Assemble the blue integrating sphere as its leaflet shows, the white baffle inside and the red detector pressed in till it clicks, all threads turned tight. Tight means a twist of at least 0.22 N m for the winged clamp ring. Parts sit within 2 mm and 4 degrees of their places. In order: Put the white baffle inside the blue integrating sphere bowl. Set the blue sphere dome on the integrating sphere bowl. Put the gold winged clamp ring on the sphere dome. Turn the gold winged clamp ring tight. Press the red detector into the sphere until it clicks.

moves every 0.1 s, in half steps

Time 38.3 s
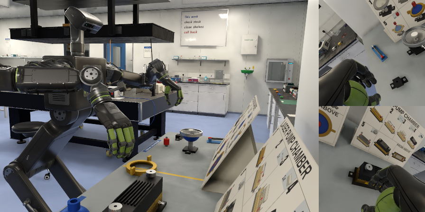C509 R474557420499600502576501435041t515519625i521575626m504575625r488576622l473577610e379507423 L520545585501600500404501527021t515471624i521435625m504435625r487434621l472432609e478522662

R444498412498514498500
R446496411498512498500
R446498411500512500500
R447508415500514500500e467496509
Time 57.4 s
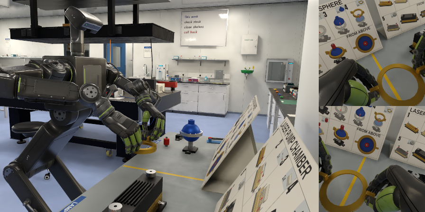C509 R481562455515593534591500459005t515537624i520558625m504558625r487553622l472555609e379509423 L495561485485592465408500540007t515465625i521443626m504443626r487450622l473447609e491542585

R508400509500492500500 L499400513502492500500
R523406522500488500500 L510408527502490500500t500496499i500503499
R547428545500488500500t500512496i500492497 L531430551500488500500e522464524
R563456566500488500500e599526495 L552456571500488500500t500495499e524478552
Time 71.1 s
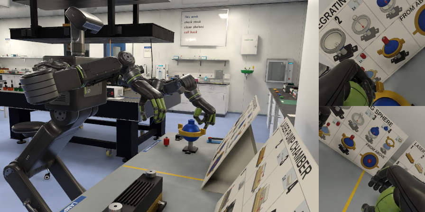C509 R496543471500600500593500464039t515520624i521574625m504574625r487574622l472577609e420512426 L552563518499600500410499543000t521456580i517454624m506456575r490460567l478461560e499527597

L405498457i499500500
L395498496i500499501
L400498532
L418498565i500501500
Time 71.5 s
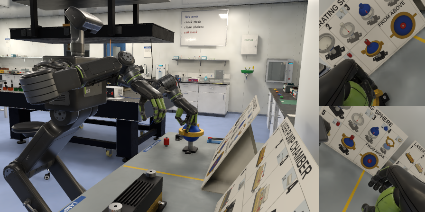C509 R496543471501600500593499464039t515520624i521574625m504574625r487574622l472577609e420512426 L530563515500600500410500543000t521456580i517451625m506456575r490460567l478461560e498531600

L443500588
R498498502 L478500605e492504598
L513500606
L545498593
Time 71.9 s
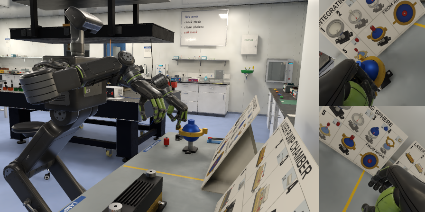C509 R496543471501600500593499464039t515520624i521574625m504574625r487574622l472577609e420512426 L525563535500600500410500543000t521456580i517452625m506456575r490460567l478461560e497533620

L566500570
L577500543
L576498518
L569496497
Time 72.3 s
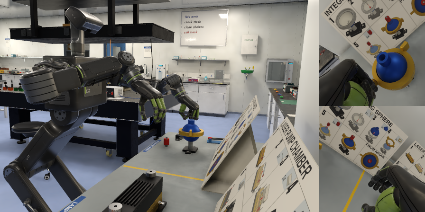C509 R496543471501600500593499464039t515520624i521574625m504574625r487574622l472577609e420512426 L540563545499600500410499544000t521456580i518454624m506456575r490460567l478461560e496531627

L560498485
L550498477i499496501
L534498478i499493502
L519496486i498489504
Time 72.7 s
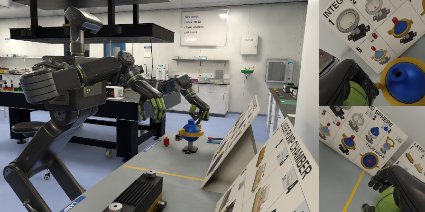C509 R496543471501600500593499464039t515520624i521574625m504574625r487574622l472577609e420512426 L551563541499600501410499543000t521456580i520465618m506456575r490460567l478461560e498530619

L509498492i497484507
Li496481508
hold
L505502493i496479509
L508504488i495478509
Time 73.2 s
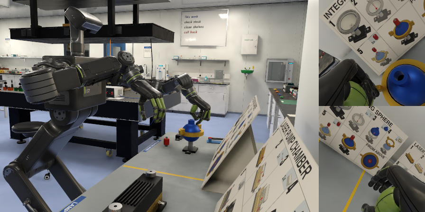C509 R496543471501600500593499464039t515520624i521574625m504574625r487574622l472577609e420512426 L551563541499600500410499544000t521456580i520467617m506456575r490460567l478461560e498530619

L509506486i495477510
Le503496493
L504506489i495475510
Li495477510
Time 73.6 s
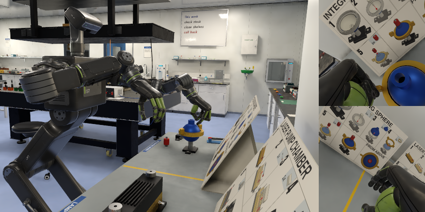C509 R496543471501600500593499464039t515520624i521574625m504574625r487574622l472577609e420512426 L552563540499600500410499544000t521456580i520467616m506456575r490460567l478461560e499529618

Li495475510
R504502509 L495502497i495474511
R510502539 L474488512
R517504568 L464466524i495475509
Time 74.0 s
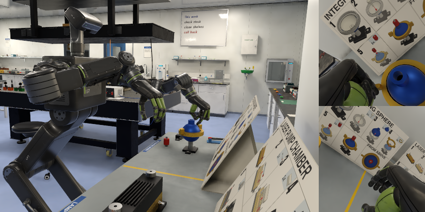C509 R497543475501600500593499464039t515520624i521574625m504574625r487574622l472577609e423512428 L550562541499600500410499544000t521456580i518457622m506456575r490460567l478461560e498529620

R517504590 L473434528i497482505
R516502601 L486418538i499493502
R514500603 L498430564i501505499
R516502603 L509456588i501508499
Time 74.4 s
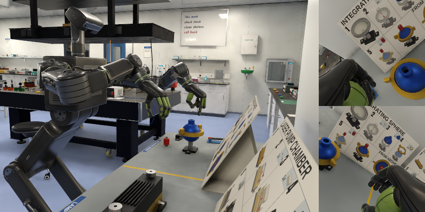C509 R501544494500600500593500464039t515520624i521574625m504574625r487574622l472577609e441513438 L547548550500600500410500543000t521456580i516442627m506456575r490460567l478461560e498524628

R518502602 L515476599e477482573
R518504602e571476573 L516488601i501504499
R518504601e563456572 L517490599i501505499
R517504599e558464580 L515492597
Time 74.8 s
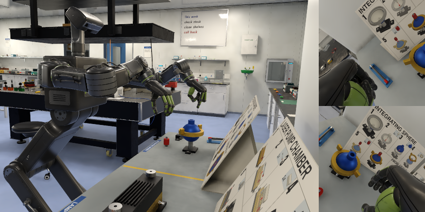C509 R506545517500600500593500464039t515520624i521574625m504574625r487574622l472577609e457508454 L551545571500600500410500543000t521456580i517450625m506456575r490460567l478461560e492521644

R517504599e551472583 L516490593
R516516593500498500500e542474581 L514492583
R513538579 L511494569
R511560559 L506492548
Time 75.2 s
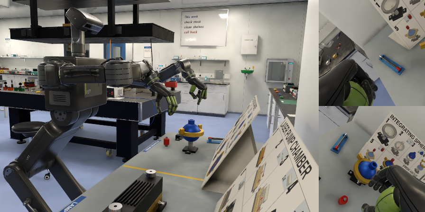C509 R510550537500600499594500465039t515520624i521574625m504574625r487574622l472577609e467504471 L555544590499600500410500543000t521456580i517452625m506456575r490460567l478461560e486520654

R505578532 L503496522
R500580508
R498570498 L497496497
R498552498
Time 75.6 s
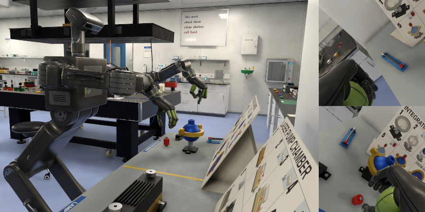C509 R511567541500600499594500465039t515520624i521574625m504574625r487574622l472577609e469513475 L556543593499600500410499543000t521456580i517452625m506456575r490460567l478461560e485520655

R496524501
hold
hold
hold
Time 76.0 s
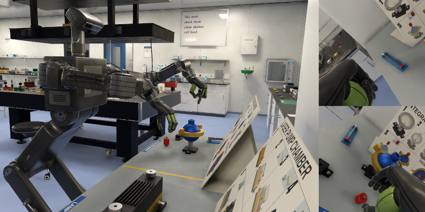C509 R511570542500600500594500465039t515520624i521574625m504574625r487574622l472577609e469514476 L556543593499600500410499543000t521456580i517452625m506456575r490460567l478461560e485520655

hold
hold
R499498494 L497498497
L497496495
hold
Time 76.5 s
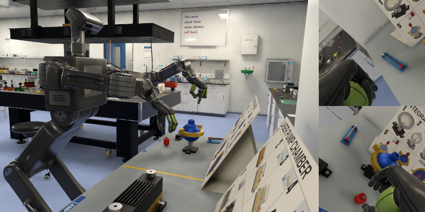C509 R511570541500600500594500465039t515520624i521574625m504574625r487574622l472577609e468514475 L556543592499600500410499543000t521456580i517452625m506456575r490460567l478461560e485520655

hold
L498498498
hold
R498512498
R499530496
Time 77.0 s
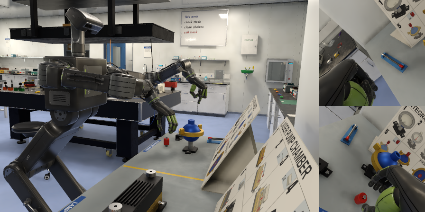C509 R511572541500600500594500465039t515520624i521574625m504574625r487574622l472577609e468515475 L556543592499600500410499543000t521456580i517452625m506456575r490460567l478461560e485520655

R499540496500502500500
R498540498
R498534498
R498526498502500500500
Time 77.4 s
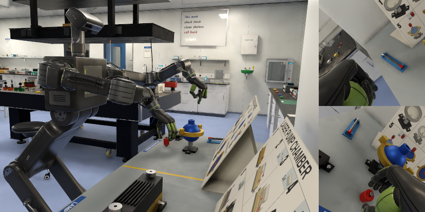C509 R511581541500600500593500464039t515520624i521574625m504574625r487574622l472577609e468519476 L556543592499600500410499543000t521456580i517452625m506456575r490460567l478461560e485520655

R498514498
hold
hold
Rt500503501i500496500m500496500r500496500l500496500
Rt500511501i500488500m500488500r500488500l500488500
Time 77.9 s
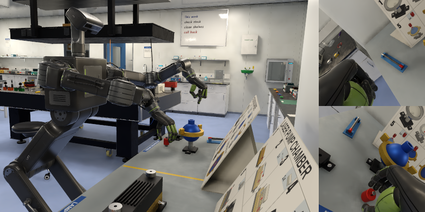C509 R511582541500600500593500464037t515520624i521573625m504573625r487574622l472576609e468521476 L556543592499600500410499543000t521456580i517452625m506456575r490460567l478461560e485520655

Rt500502500i500498500m500499500r500494500l500494500
Rt501513497i500494498m500497499r500494500l500494500
Rt502524492i500488496m501493497r500497500l500497500
Rt503532488i499482495m501489497
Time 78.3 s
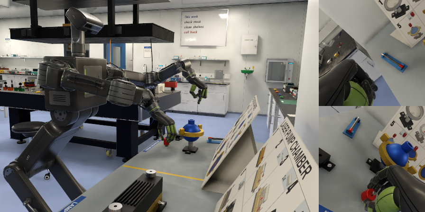C509 R511582541500600500593500464020t515532623i521566625m504567625r487564622l472566609e468521476 L556543592499600500410499543000t521456580i517452625m506456575r490460567l478461560e485520655

Rt503527489i499481494m500490497r500496500l501496500
Rm500490497
Rt503524490l500498500
Rt502523491i499483495m501491497
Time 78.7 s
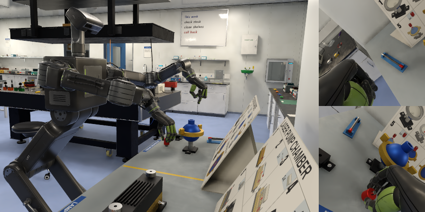C509 R511582541500600500593500464018t515533623i522566625m503566625r487560622l473562609e468521476 L556543592499600500410499543000t521456580i517452625m506456575r490460567l478461560e485520655

Rt502521492
Rt502519493i499485495m501492497
R498492498t502517494i499486496
R498484498t502516495i499487496m501493498
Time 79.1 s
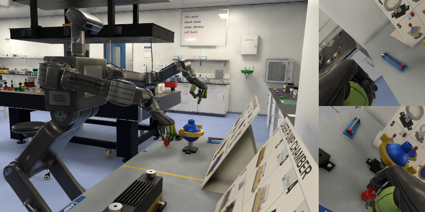C509 R511581541500600500593500464018t515533623i522566625m504566625r487560622l472562609e468520476 L556543592499600500410499543000t521456580i517452625m506456575r490460567l478461560e485520655

R498466498t502515495
R498452498t501515495i498488497m500494498
R498440500e502478498
R498438498t501515495
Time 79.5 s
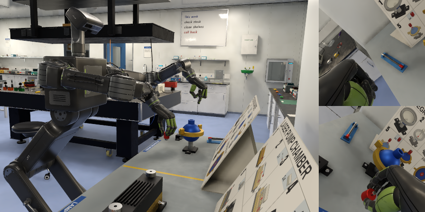C509 R511572541500600500593500464019t516532624i521566626m504566625r487560622l472562609e468516475 L556543592499600500410499543000t521456580i517452625m506456575r490460567l478461560e485519655

R498454498
hold
hold
Rt501514495i500489496
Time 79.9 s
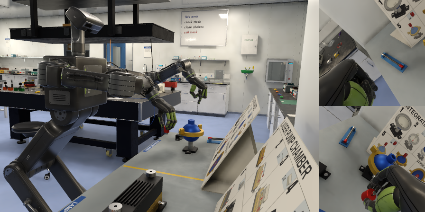C509 R511567541500600500593500464019t516532624i521566626m504566625r487560622l472562609e468513475 L556543592499600500410499543000t521456580i517452625m506456575r490460567l478461560e485519655

R498496498
R498470498500498500500
R498436498500496500500t501517495i499488497
R500410498500492500500t502519494m501494498
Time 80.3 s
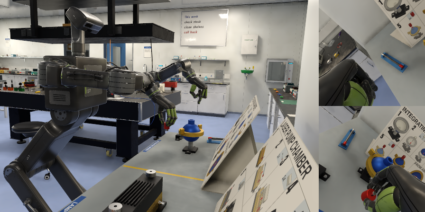C509 R511561541500600500594500466019t515531623i521565625m504566625r487560622l472562609e468510474 L556543592499600500410499543000t521456580i517452625m506456575r490460567l478461560e485519655

R502402498500490500500t502520494i499486496m501493498l500499500
R518408488500490500500t502519494r500499500
R542420479500490500500t501518494i499487496
R565446468500488500500t501516494
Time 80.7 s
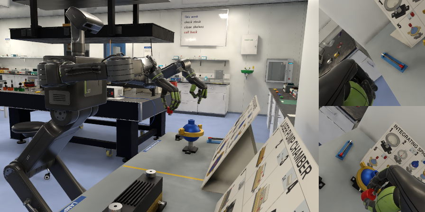C509 R516542539500600500596500473018t515532624i521565626m504566625r487559622l472561609e467499472 L555543593499600500410499543000t521456580i517452625m506456575r490460567l478461560e485519655

R579474460500488500500t501515495i499488496
R581494458500490500500m500494498
R574500462502492498500i499489497
R553508472
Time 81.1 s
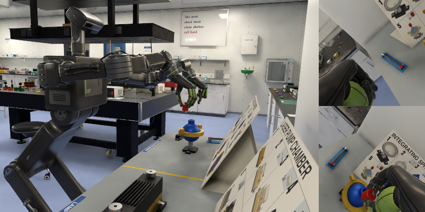C509 R533539530499600500598501480019t515531624i521565625m504565625r487559622l472561609e466498470 L556543592499600500410499543000t521456580i517452625m506456575r490460567l478461560e485519655

R535516480
R518512490500500498500
R505504495
hold
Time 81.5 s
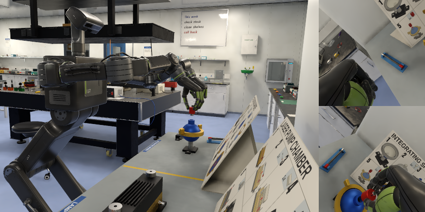C509 R539541527500600500598500481019t515531624i521565625m504565625r487559622l472561609e467500471 L556543592499600500410499543000t521456580i517452625m506456575r490460567l478461560e485519655

Rt501514496
hold
hold
R496506499
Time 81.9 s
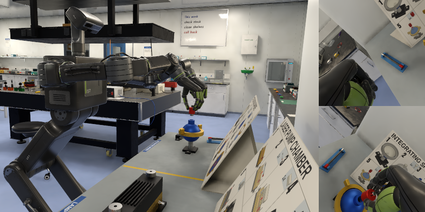C509 R538541527500600500598500481019t515531624i521565625m504565625r487559622l472561609e467500471 L556543592499600500410499543000t521456580i517452625m506456575r490460567l478461560e485519655

R496512499500498500500
R498514498i500490497m501495498
R498514498e503514503
R498512498t501514496e503516503
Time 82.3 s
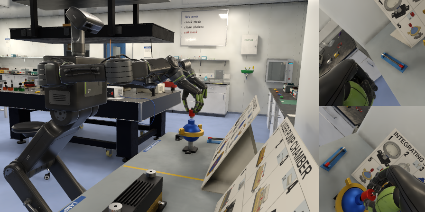C509 R538545527500600500598500482019t515531624i522565625m504565625r487559622l472561609e467502470 L556543592499600500410499543000t521456580i517452625m506456575r490460567l478461560e485519655

R496508499
R496506499
R498510498
hold
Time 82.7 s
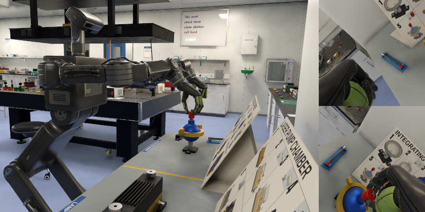C509 R538546527500600500598500482019t515531624i522564625m504565625r487559622l472561609e467504470 L555543592499600500410499543000t521456580i517452625m506456575r490460567l478461560e485519655

hold
hold
Rt502515496
hold
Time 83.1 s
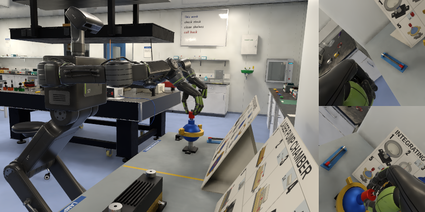C509 R538546527500600500598500482019t515531624i522564625m504565625r487559622l472561609e467504470 L555543592499600500410499543000t521456580i517452625m506456575r490460567l478461560e485519655

R498496498
R498490498
R498490498
R496492499
